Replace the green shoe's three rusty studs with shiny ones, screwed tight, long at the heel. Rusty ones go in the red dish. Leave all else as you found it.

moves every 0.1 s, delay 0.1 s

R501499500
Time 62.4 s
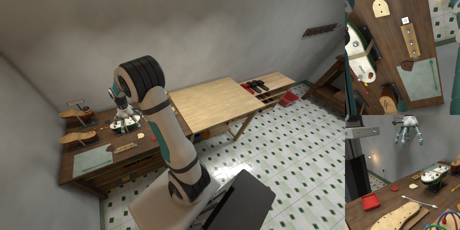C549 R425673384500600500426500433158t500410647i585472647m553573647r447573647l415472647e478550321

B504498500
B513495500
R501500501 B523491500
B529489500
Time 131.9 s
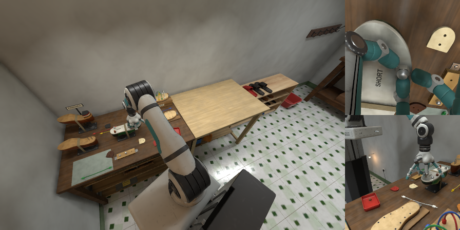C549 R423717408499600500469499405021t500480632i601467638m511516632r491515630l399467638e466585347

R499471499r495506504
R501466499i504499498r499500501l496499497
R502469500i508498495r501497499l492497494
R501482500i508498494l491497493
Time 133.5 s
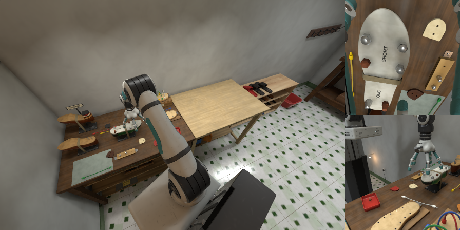C549 R423703408500600500469500405158t500410647i587472646m552572647r448572647l413472646e469576343

Rm501501500
Rt500506500i497501500m499498500r501499500l503501500
R501500499500496500500t500511500i494502500m497495500r503496500l506502500
R501501499500492500500t500512500i492503500m495493500r505493500l508503500
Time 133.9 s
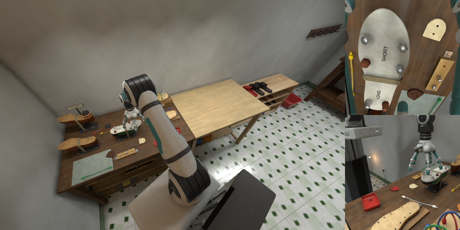C549 R423703408500600500471500404156t500416647i583473647m551570647r449571647l417473647e469576343

R501502500500491500500t500509500i491503500m494492500r505492500l509503500
R501502500500491500500t500506500i490503500m494492500r506492500l510503500
R501502500500491500500t500505500i490503500m494491500r506492500l510503500
R501501500500491500500t500504500i490503500m494491500r506491500l510503500
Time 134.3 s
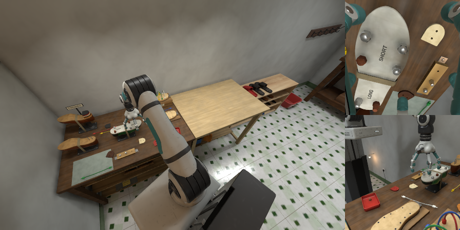C549 R423705408500600500485500401132t500426647i571477647m544560647r456561647l429477647e468577344

R501501499500491500500t500505500i490504500m493491500r506491500l510504500
R501501499500491500500t500506500i490504500m493491500r506491500l511504500
R501502500500492500500t500507500i489504500m493491500r506491500l511504500
R502502500500492501500t500507500i489503500m493491500r506491500l511503500
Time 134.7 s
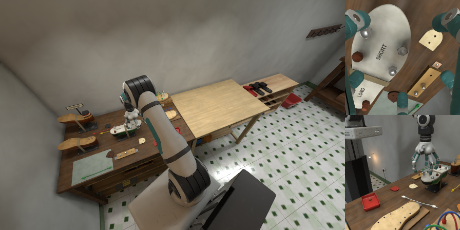C549 R423706408500600500499500400110t500433647i559481647m536549647r464550647l442481647e468578344

R502502500500491501500t500508500i489503500m493491500r507491500l511503500
R501501499500491500500t500508500i489503500m493490500r507491500l511503500
R501502499500491500500t500509500i489504500m493490500r507491500l511504500
R501502500500491500500t500509500i489504500m493490500r507490500l511504500
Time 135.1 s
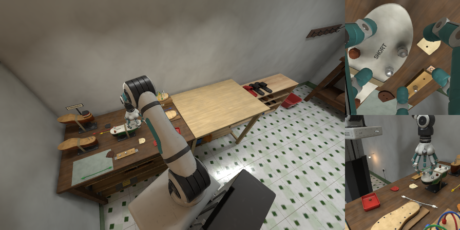C549 R423707408500600499513499401086t500443647i546485647m527538647r471539647l454485647e468578345

R501502500500491500500t500510500i489504500m493490500r507490500l512504500
R501502499501491500500t500510500i489504500m493490500r507490500l512504500
R501502499501491500500t500511500i488504500m493490500r507490500l512504500
R501501500500491500500t500511500i488504500m493490500r507490500l511504500
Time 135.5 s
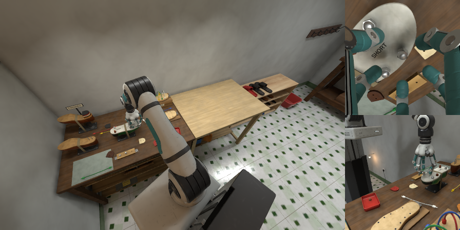C549 R423708408500600500527500404058t500456647i533490647m519527647r480528647l468490647e468579345

R501501500500491500500t500511500i488504500m493491500r507490500l511504500
R501501500500492500500t500511499m496495499r505493499l506502499
R501501499500495501500t500511499i494502499m496495499r504495499l506502499
Rt500511500i495501499r503496499l505501499
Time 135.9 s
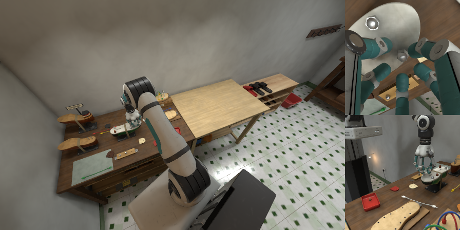C549 R423709408500600500537500407034t500470646i522493647m513518647r486519647l478493647e467579345

R501499500500500500500t500511500l504501500
Rt500501499i494502498m497496498r503495498l505501498
Rt500501500i499500500m500499500r501499500l501500500
R501500499t500502500
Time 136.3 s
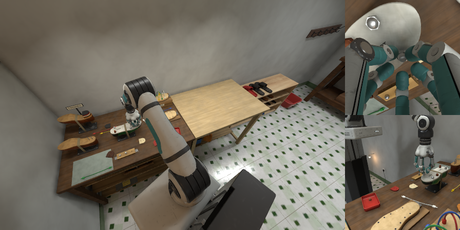C549 R423709408500600500537500407024t500476646i517494646m510515646r489515646l482494645e467580345

R502507499t500503499i498501499m499498499r501499499l502501499
R502513500t500500501i500500501m500500501r500500501l500500501
R501511500t500502501i496501501m498497501r502497501l503501501
Rt500503501i497501501l503501501
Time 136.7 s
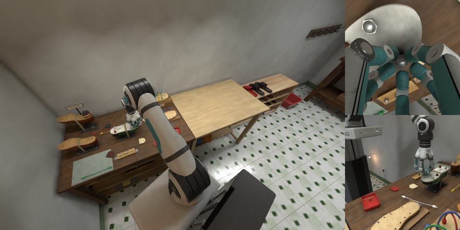C549 R423713408500600500537500407022t500479647i517494647m511514647r489515647l483494647e467582346

R501500499500501500500t500505500i495502500m497496500r503496500l505502500
R501500499500505500500t500506500i494502500m496495500r504495500l505502500
R501500500500522500500t500506500i496501500m496495500r504495500l501500500
R501500500500541500500t500506500i499500499m499499499r500499499
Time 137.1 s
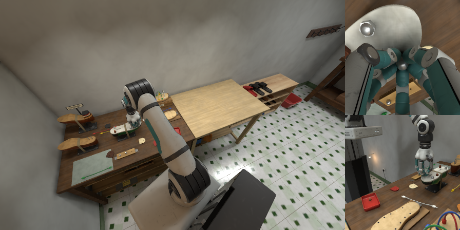C549 R423714409500600500523500403013t500485647i513495648m508511648r492512648l485495648e466583347

R501501500500549500500t500502498i494502497m497496497r503495497l506501497
R501501500500551500500t500505496i489505494m493491494r506490493l512504494
R501500499500551500500t500508494i484506491m490487491r509485491l516505492
R501500500500551500500t500510494i484507490m489487490r509484490l516505491
